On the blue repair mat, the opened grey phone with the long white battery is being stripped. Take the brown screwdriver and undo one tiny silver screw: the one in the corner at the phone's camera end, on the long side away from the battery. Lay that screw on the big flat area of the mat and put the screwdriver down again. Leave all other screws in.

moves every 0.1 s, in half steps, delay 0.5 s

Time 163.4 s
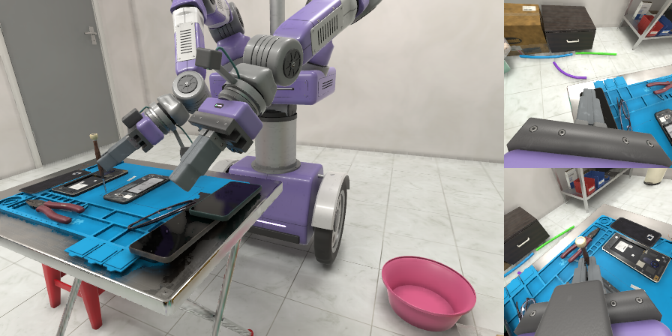C520 R422546394421554472467500594007e464461465 L473536343442564451435500576000e552470426

hold
R499500498
hold
R498504501
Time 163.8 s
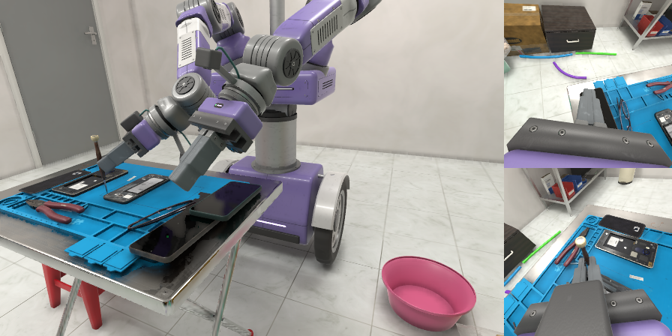C520 R422546394417554487484499599007e467473464 L473536343442564450435500576000e552470426

R500504500
R500504500
hold
R500502500
hold
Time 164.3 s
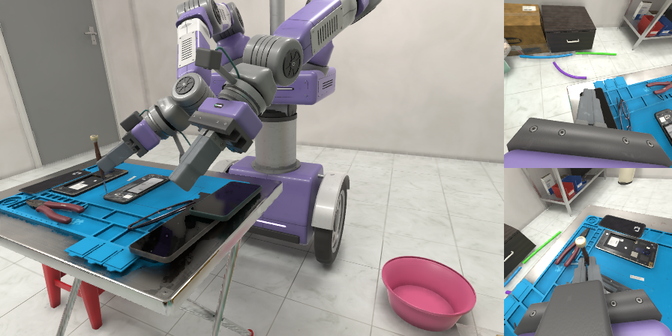C520 R422546394417554486483500599007e467473464 L473536343442564451435500576000e552470426

hold
R500504500
hold
R500506500499496498500
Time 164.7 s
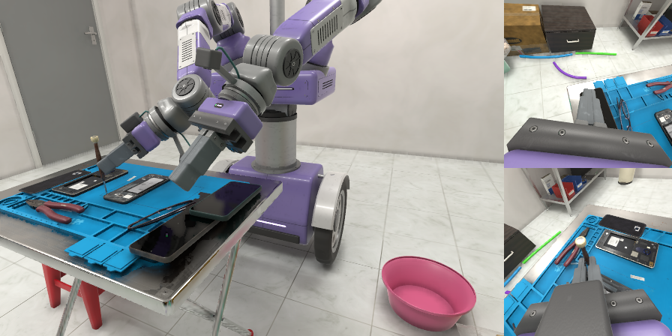C520 R422547394417554486483500599007e467474464 L473536343442564451435500576000e552470426

R500506500499490498500
R500506500501484497500
R500506500501480497500
R501506502501474497500
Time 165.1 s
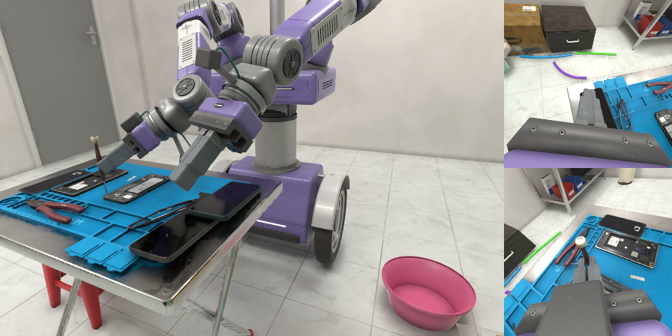C520 R422547394417554486483500599007e468474464 L473536343442564450435500576000e552470426

R499506503502472499500
R499504503502470499500
R499504503502470499500
R498504501501470497500
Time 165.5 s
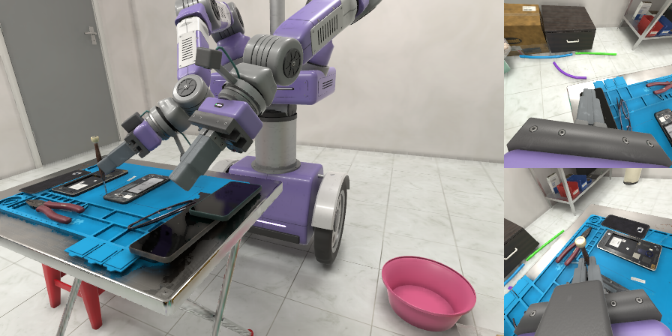C520 R422547394418554481477500597007e466470465 L473536343441564450435500576000e552470426

R498504501501470497500
R499504503502470499500
R499504503502470499500
R498504501502470499500
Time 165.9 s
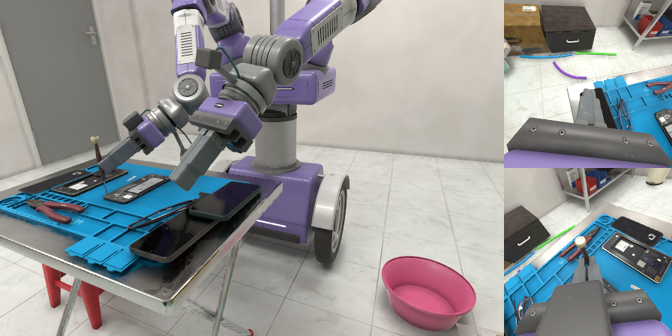C520 R422547394423554464458500591007e464460465 L473536343441564451435500576000e552470426

R498504501502470499500
R499504503502470499500
R499504503500470500500
R498504501500470500500
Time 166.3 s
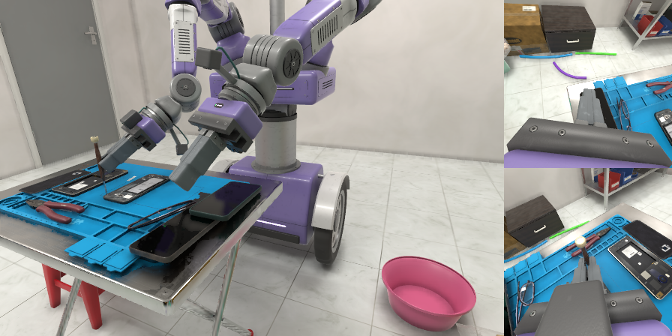C520 R422547394434554448439500579007e461454467 L473536343441564451436500576000e552470426

R498504501502470499500
R498504501502470499500
R498504501502470499500
R498502501500470500500
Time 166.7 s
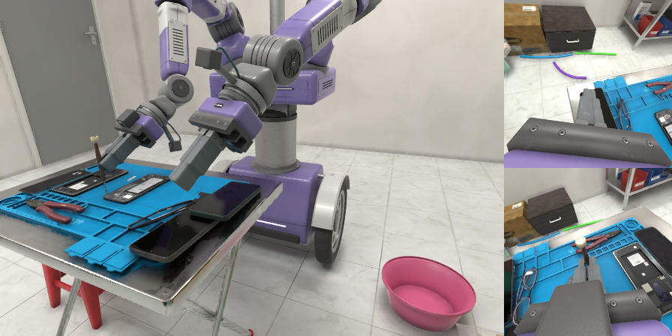C520 R422547394447554435423500564007e455450469 L473536343441564451435500576000e552470426

R498502501500468500500
R498500501503468501500
R497500499503470501500
R497500499500474500500
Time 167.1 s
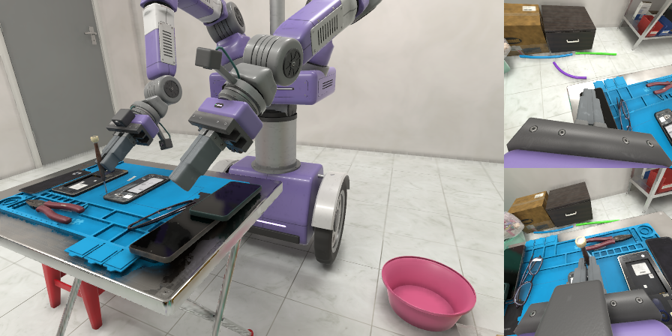C520 R421547395462554425411501545007e445449473 L473536343441564451435500576000e552470426

R497498499500478500500
R500498500500482500500
R500496500500488500500
R500494500500494500500
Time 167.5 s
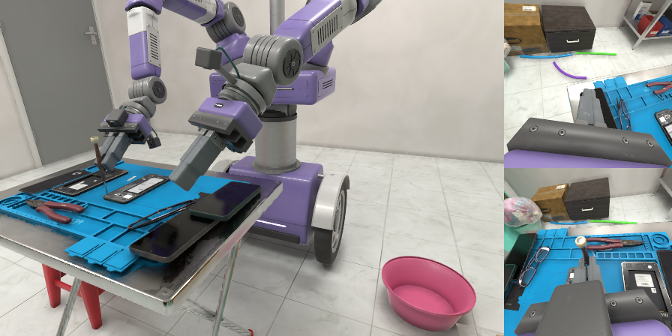C520 R421547395481554418403501524007e435450479 L473536343442564451435500576000e552470426

R499492498
R500492500
R500492500
R500494500
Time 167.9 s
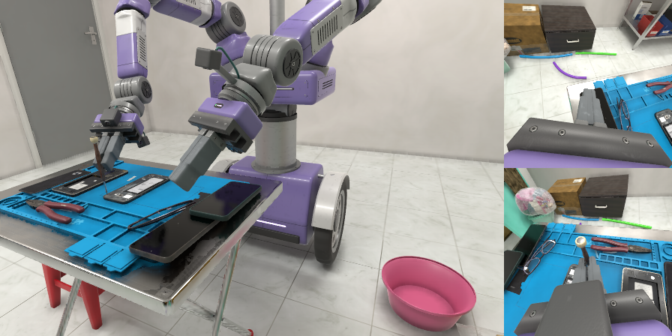C520 R421547395495555416400500507007e427452484 L473536343441564451436500576000e552470426

hold
hold
hold
R500500500500504500500
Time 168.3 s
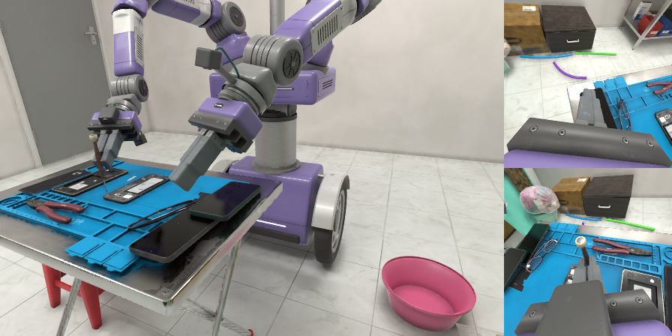C520 R421546394497555416400501504007e425451485 L473536343442564451435500576000e552470426

R500500500500512500500
R502500499500524500500
R502500499500536500500
R502502499500548500500
R501502502501556502500
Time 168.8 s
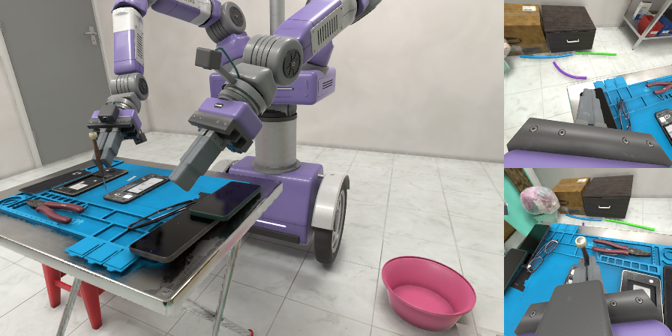C520 R421545395497555416400500504007e425451486 L473536343442564451435500576000e552470426

R500502500501560502500
R499500498501562502500
R501500497499562503500e593522465
R503500498498562501500e558534477
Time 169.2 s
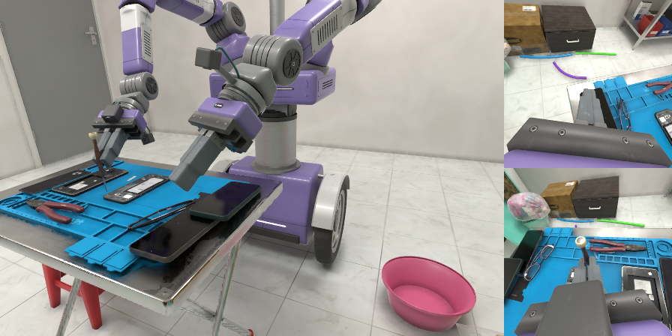C520 R421545394483554418402501520007e433448480 L473536343442564451435500576000e552470426

R503504501500562500500
R502504499502562499500
R504504500502556499500
R501506502500548500500
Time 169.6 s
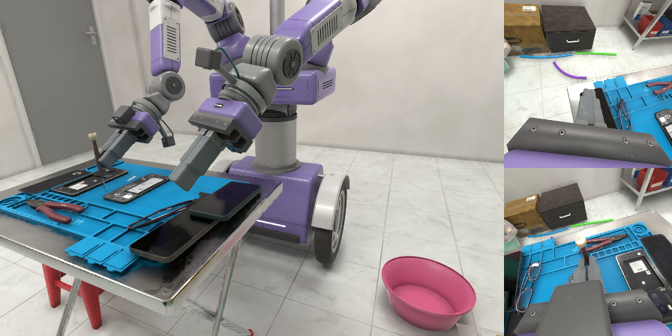C520 R421545394451555432419501559007e454448470 L473536343442564450435500576000e551470426

R499504503500536500500
R500502500500524500500
R500500500500514500500
hold
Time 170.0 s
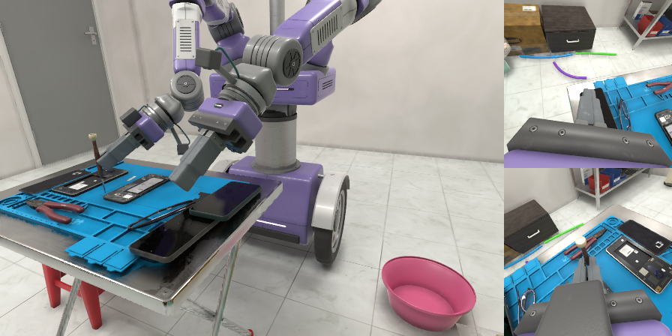C520 R421545393425554461454500589007e465457466 L473536343442564450435500576000e552470426

hold
hold
R499500498
R497502499
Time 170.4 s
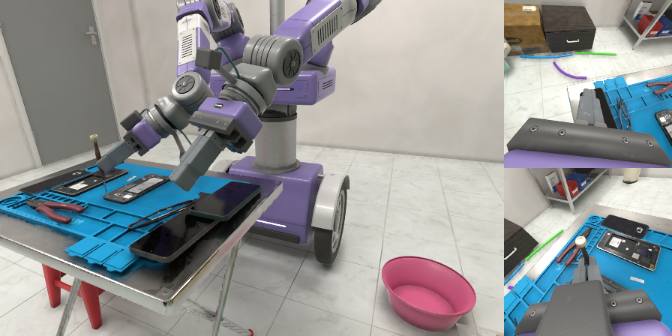C520 R422546394418554484481500598007e468471464 L473536343442564450435500576000e552470426

hold
R500502500
R502504499
R500504500
hold
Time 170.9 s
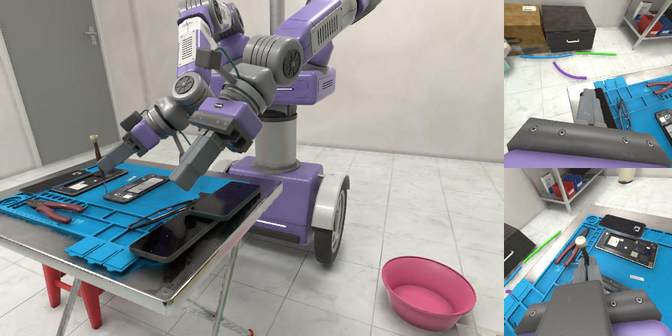C520 R422546394417554486483500599007e468473464 L473536343442564451435500576000e552470426

hold
R501500502
R501498502
hold
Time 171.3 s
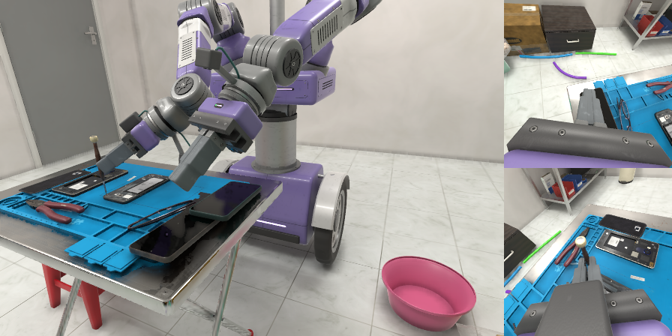C520 R422547394417554486483500599007e468473464 L473536343442564451435500576000e552470426

hold
hold
R498500501
R500502500
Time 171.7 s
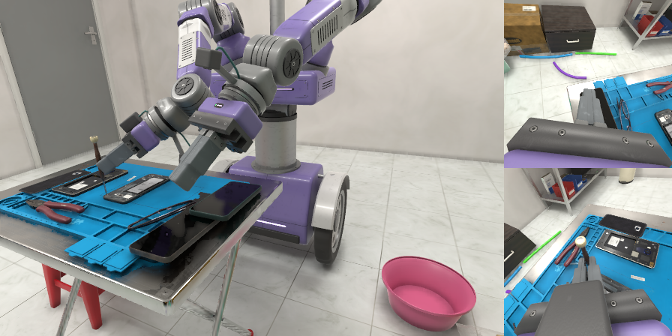C520 R422547394417554486483500599007e468473464 L473536343442564451435500576000e552470426

R500504500
hold
hold
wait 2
R500504500
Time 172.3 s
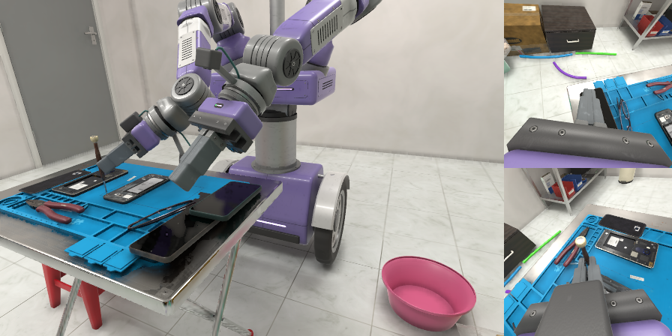C520 R422547394417554486483500599007e468473464 L473536343442564451435500576000e552470426

R500506500500500500500
R500506500500498500500
R500506500500492500500
R500506500500486500500
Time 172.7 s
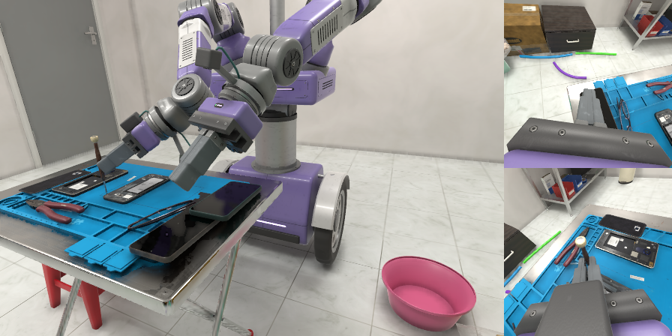C520 R422547394417554486483500599007e468473464 L473536343442564450435500576000e552470426

R500506500499482498500
R499506503501476497500
R499506503502474499500
R499506503502472499500
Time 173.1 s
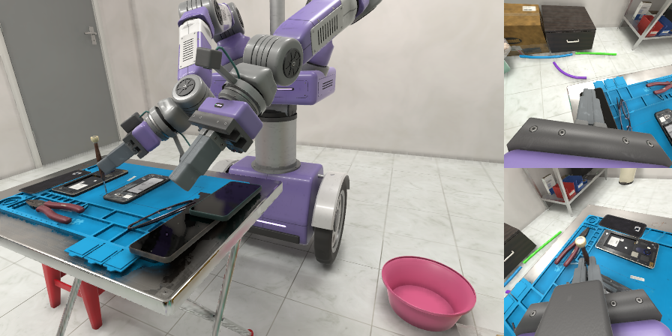C520 R422547394417553485482500598007e468473464 L473536343441564450435500576000e552470426

R499504503502472499500
R499504503501474497500
R499504503502474499500
R499504503502472499500
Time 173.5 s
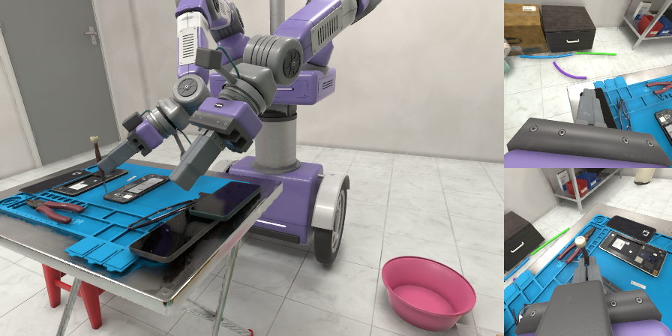C520 R422547394420553472467500594007e467465465 L473536343441564450435500576000e552470426

R499504503502472499500
R499504503502476499500
R501506502502480499500
R499504503502484499500
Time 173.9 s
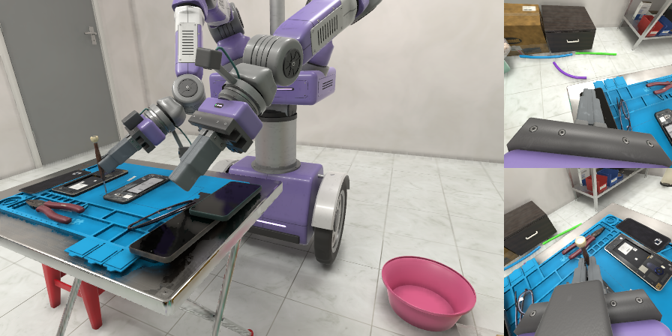C520 R422547394427553457449500586007e465457466 L473536343441564451436500576000e552470426

R499504503502488499500
hold
hold
hold
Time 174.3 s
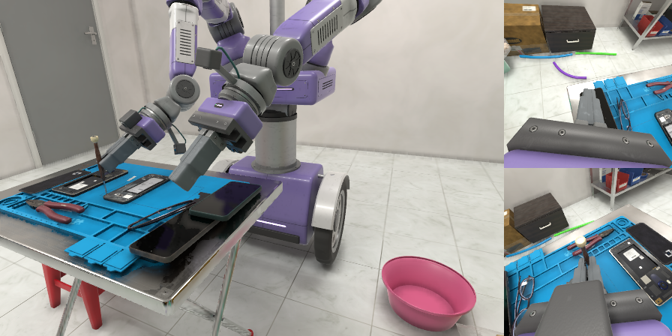C520 R421547394437553444434500575007e463452467 L473536343441564451435500576000e552470426

R500504500502496499500
R500504500502494499500
R500504500502492499500
R498504501499488498500
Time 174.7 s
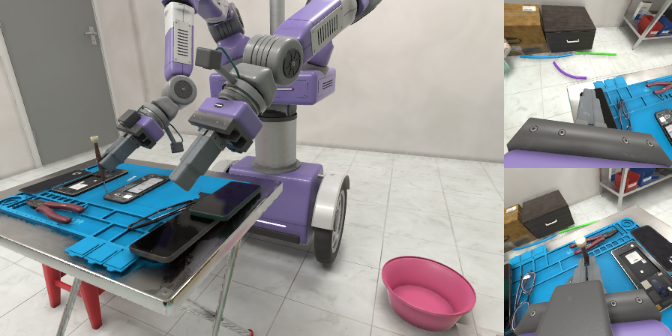C520 R421547395441553439428500570007e460451468 L473536343441564450435500576000e552470426

R498502501499484498500
R498502501502482499500
R500502500502482499500
R500502500500482500500
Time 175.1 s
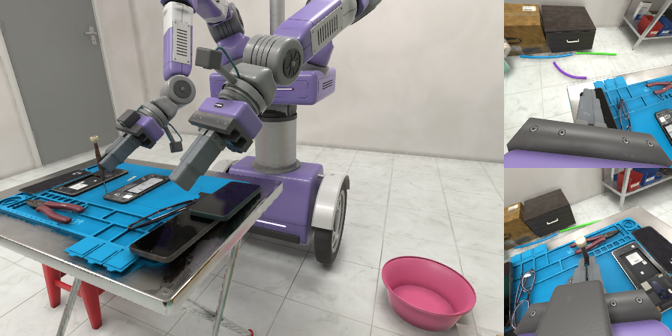C520 R421547395443554438426500568007e460451468 L473536343442564450435500576000e552470426

R500502500500482500500
R500502500500482500500
R498500501502482499500
R498500501502482499500
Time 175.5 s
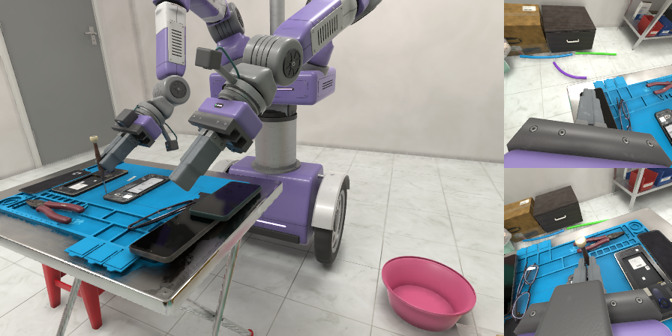C520 R421547395451554432419500559007e455449470 L473536343441564451435500576000e552470426

R500500500500482500500
R499500498500482500500
R499500498500482500500
R500500500500482500500
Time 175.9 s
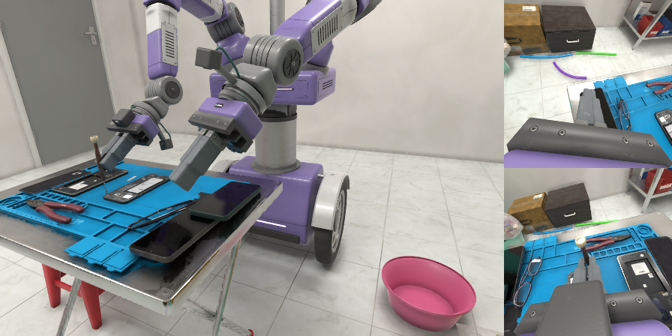C520 R421547395460553425412501547007e449449472 L473536343441564451435500576000e552470426

R500498500500484500500
R498498501500486500500
R499498498500488500500
R500500500500492500500
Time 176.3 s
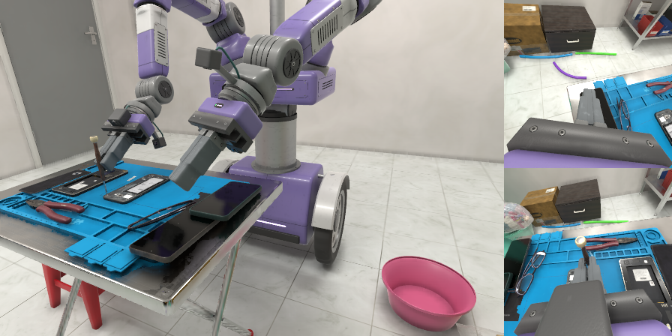C520 R421547395471554421406500535007e443449475 L473536343441564451435500576000e552470426

R500498500
R500494500
R500492500
R500494500
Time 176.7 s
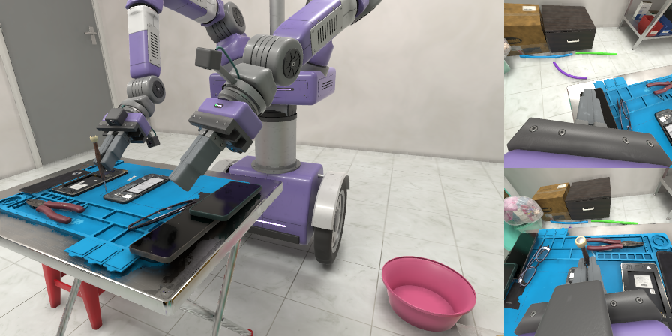C520 R421547395480554418403500524007e437449478 L473536343442564451435500576000e552470426

R500494500
hold
hold
hold
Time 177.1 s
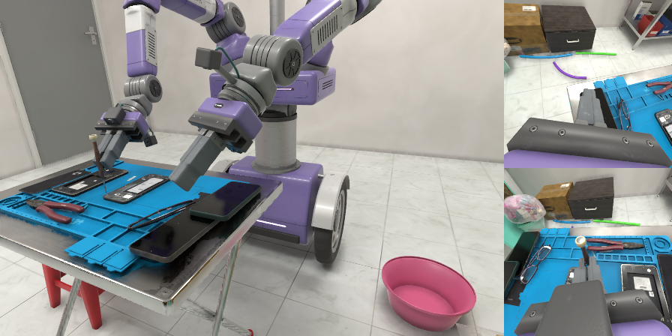C520 R421546395482554418402500521007e435449479 L473536343442564451435500576000e552470426

R500500500500506500500
R500500500500514500500
R502500499500528500500
R502500499500540500500
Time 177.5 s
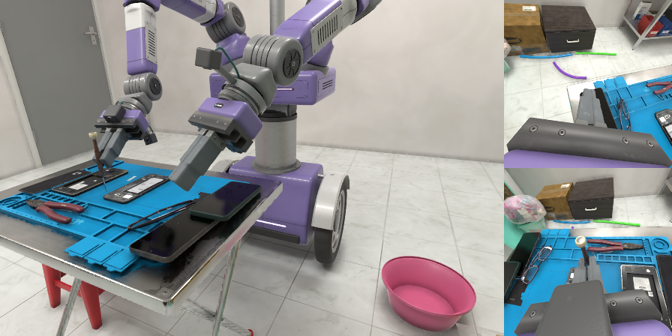C520 R421545395482554418402500521007e435448479 L473536343442564451435500576000e552470426

R502502499501550502500
R500502500501558502500
R502500499499560503500e590520467
R503500498498560501500e555530479
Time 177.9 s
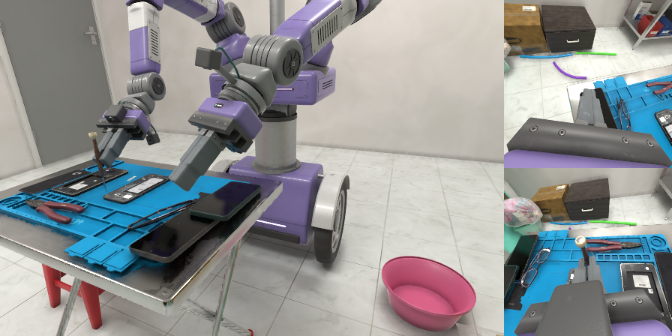C520 R421545395476554419404501529007e438447478 L473536343442564450435500576000e552470426

R502504499500562500500e532544483
R502504499502564499500
R503504501502560499500
R504506502500552500500
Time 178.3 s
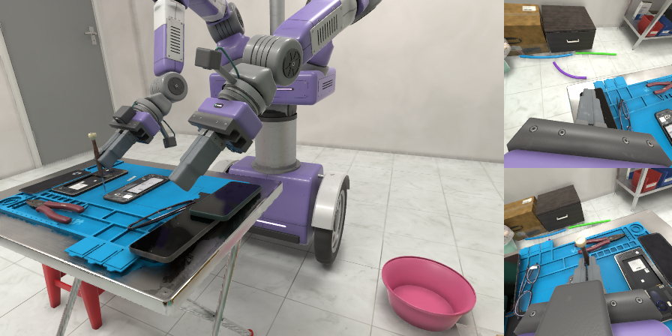C520 R421545394448554434422500562007e455448470 L473536343442564451435500576000e552470426

R501506502500540500500
R500504500500526500500
R498500501500514500500
hold
